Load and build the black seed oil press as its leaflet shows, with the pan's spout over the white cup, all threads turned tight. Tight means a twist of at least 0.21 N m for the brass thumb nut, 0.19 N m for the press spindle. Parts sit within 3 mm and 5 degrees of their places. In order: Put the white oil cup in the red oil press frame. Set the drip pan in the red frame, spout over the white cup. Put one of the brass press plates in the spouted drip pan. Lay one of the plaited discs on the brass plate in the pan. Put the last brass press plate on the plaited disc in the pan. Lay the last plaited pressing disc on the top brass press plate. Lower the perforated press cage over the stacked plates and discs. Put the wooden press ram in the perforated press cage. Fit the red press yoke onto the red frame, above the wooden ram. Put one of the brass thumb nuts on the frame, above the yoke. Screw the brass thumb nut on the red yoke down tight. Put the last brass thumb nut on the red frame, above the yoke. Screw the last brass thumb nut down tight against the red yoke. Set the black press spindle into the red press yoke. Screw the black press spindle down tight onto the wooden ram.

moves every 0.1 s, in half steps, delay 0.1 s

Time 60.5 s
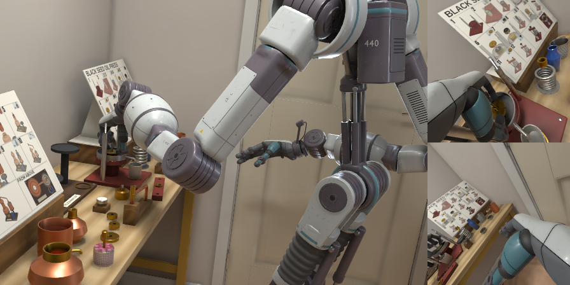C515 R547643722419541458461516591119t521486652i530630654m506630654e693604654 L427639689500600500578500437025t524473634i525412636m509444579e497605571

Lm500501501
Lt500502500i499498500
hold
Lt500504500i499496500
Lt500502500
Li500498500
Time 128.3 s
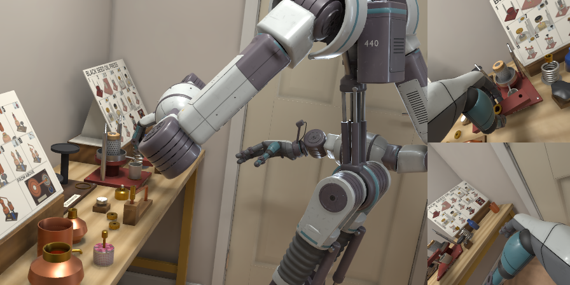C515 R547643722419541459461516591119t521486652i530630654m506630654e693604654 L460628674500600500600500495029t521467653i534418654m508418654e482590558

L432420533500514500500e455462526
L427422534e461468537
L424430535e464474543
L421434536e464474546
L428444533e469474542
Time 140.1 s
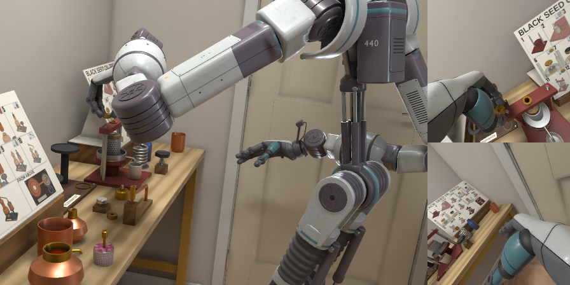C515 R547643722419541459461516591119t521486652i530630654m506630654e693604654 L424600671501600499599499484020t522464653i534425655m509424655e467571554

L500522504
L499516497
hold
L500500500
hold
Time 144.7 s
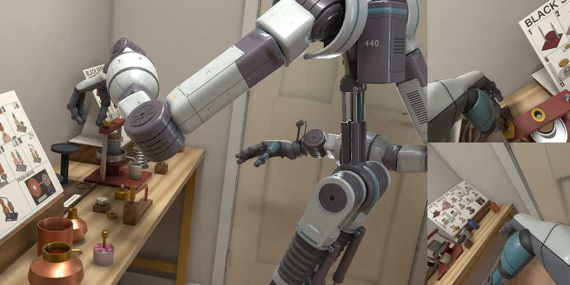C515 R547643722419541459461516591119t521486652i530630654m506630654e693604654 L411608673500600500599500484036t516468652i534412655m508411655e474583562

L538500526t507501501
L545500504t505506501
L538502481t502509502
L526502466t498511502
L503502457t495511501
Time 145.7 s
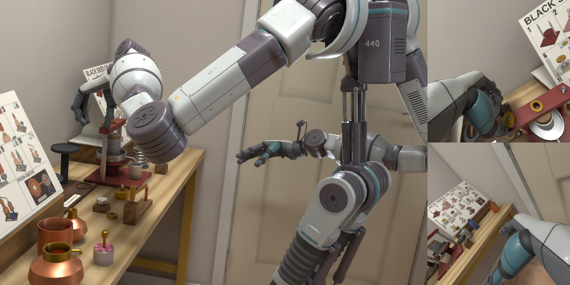C515 R547643722419541459461515591119t521486652i530630654m506630654e693604654 L414608669500600500599500485051t517482653i534412655m508411655e475583558

L496500545t505488500
L517500541t509492500e496506533
L536500529t511497501
L547500508t510505502
L551504482t507510503
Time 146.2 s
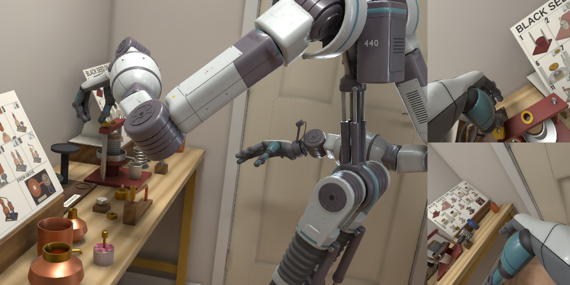C515 R547643722419541459461516591119t521486652i530630654m506630654e693604654 L415607678500600500599500484027t520459650i534412655m508411655e473584566

L552504462t503516504
L534502465t497516503
L513500482t495509501
L501500498t496501500
Lt497498499
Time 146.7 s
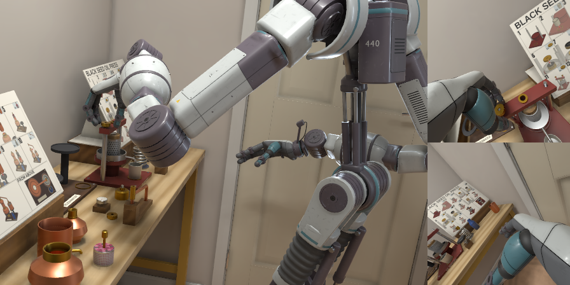C515 R547643722419541459461515591119t521486652i530630654m506630654e693603654 L424608672500600500599500485044t524476654i534412655m508411655e477585560

Lt498497499
hold
hold
hold
L487500501
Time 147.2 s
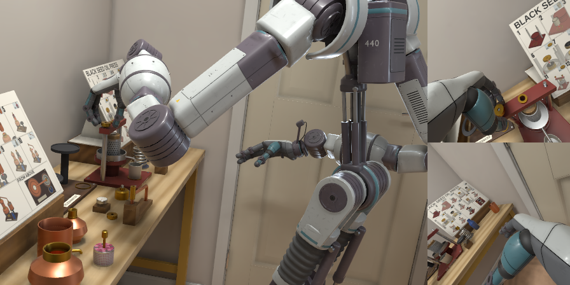C515 R547643722419541459461516591119t521486652i530630654m506630654e693603654 L424608672500600500599500485041t522473653i534412655m508411655e477585560

L477500500
L472500487
L471502475
L463502479t499495500
L457502497t499492499e487488501
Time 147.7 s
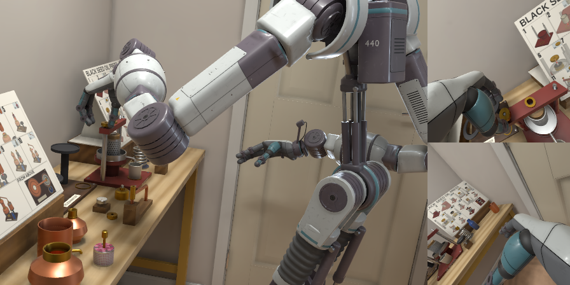C515 R547643722419541458461516591119t521486652i530630654m506630654e693603654 L418608669500600500599500485047t521479654i534412655m508411655e476584558

L463500522t501490499
L476500539t504489499
L500500545t506492499
L524500541t509497500
L540500523t508503501
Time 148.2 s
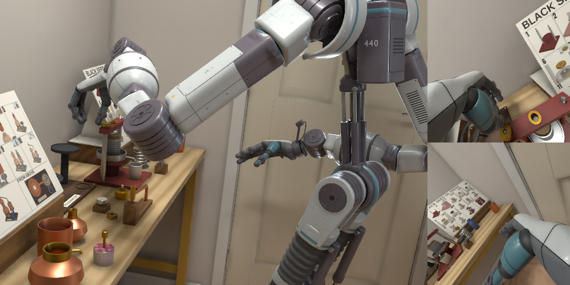C515 R547643722419541459461516591119t521486652i530630654m506630654e693604654 L412608675500600500599500484032t518464651i534412655m508411655e473583564

L545502500t506507502
L537502478t502510502
L523502463t497512502
L499502457t493511502
L478502460t491508501
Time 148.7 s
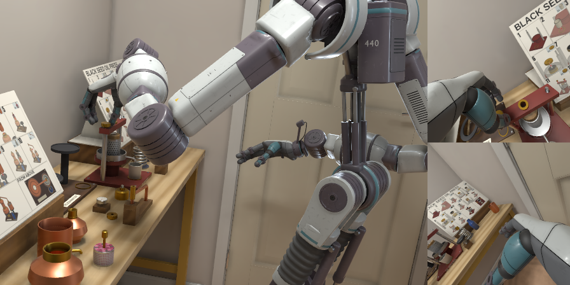C515 R547643722419541458461516591119t521486652i530630654m506630654e693604654 L421608673500600500599500485041t531473653i534412655m508411655e476585562

L463502477t491501500e491482480
L457502497t492495499
L463500522t495491499
L478500538t500489499
L501500543t505489499
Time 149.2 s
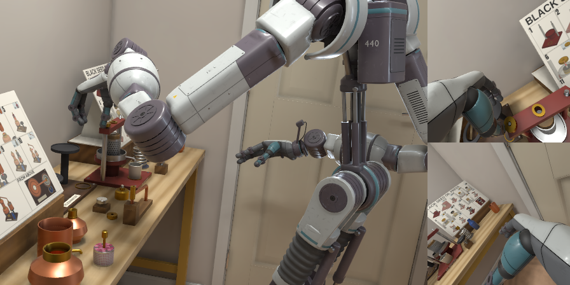C515 R547643722419541459461516591119t521486652i530630654m506630654e693604654 L412608671500600500599500484046t513478653i534412655m508411655e474583559

L521500539t509493500
L538500526t512496501
L549500509t515506503
L543504484t511513503
L529504464t506520504
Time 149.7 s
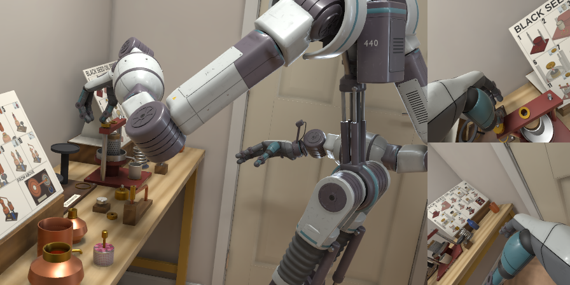C515 R547643723419541459462516591119t521486652i530630654m506630654e693604654 L418607677500600500599500484022t524454649i534412655m508411655e474585565

L504508455t499522504
L480508457t494518503
L461508476t494510501e492484479
L454504497t493501500
L463500522t493493500
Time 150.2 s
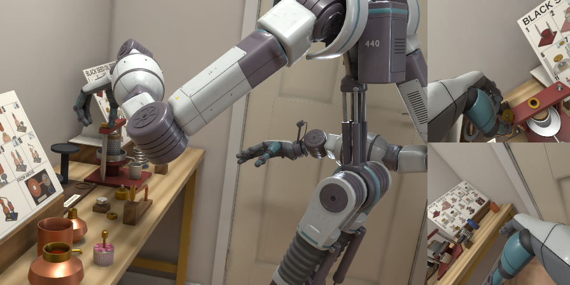C515 R547643722419541459461516591119t521486652i530630654m506630654e693604654 L416608669500600500599500484058t528489654i534412655m508411655e475583557

L475500536t493483500
L493500541t498475500
L511500540t507469499
L525502528t515465499
L536504511t520499503i500503500m501502500
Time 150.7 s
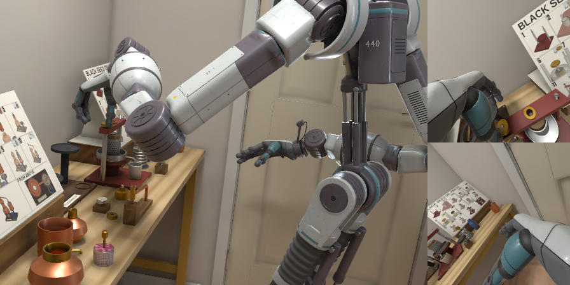C515 R547643722419541459461515591119t521486652i530630654m506630654e693604654 L415607675501600499599499483059t502490651i534412655m508411655e474584564

L543516487501498506500t514515502i500506500m501505500
L542518470502498508500t512523501
L529514473t504490499i500501500m500500499
L510496487502498504500t501477498i500500499m499500499
Lt500502499i500501500m500502500
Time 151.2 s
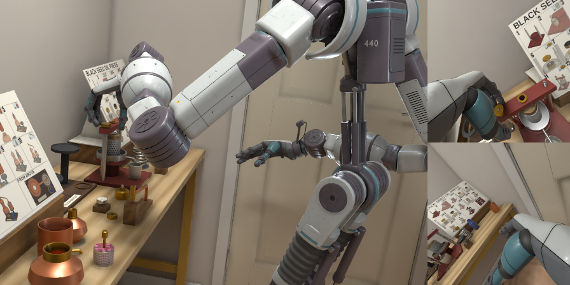C515 R547643722419541459461515591119t521486652i530630654m506630654e693604654 L424608672497600500599503484050t521486654i534416655m509415654e477586559

Lt500511500i500501500
Lt500510500
Lt500496500
Lt500491500
Lt500489500
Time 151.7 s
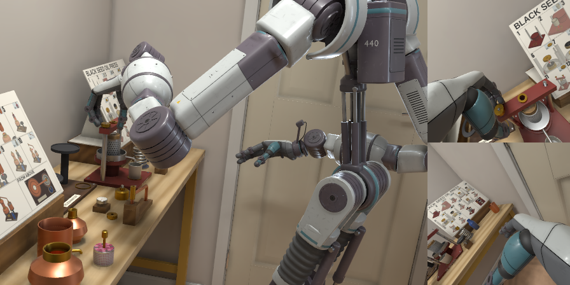C515 R547643722419541458461516591119t521486652i530630654m506630654e693604654 L424608672496600500599504485049t521486653i534417655m509417654e478586559

Lt500489500
Lt500488500
Lt500493500
Lt500494500
Lt500494500i500502500m500502500
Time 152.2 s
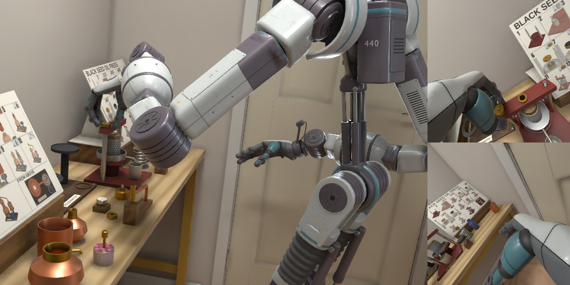C515 R547643722419541458461516591119t521486652i530630654m506630654e693604654 L424608672496600500599504485034t521471653i534417655m509417654e478586559

Lt500494500i500505500m500505500
L499502502t500494500i500505500
Lt500495500i500505500m500505500e496494500
Lt500495500i500506500m499500500
Lt500498500i500501500m500501500
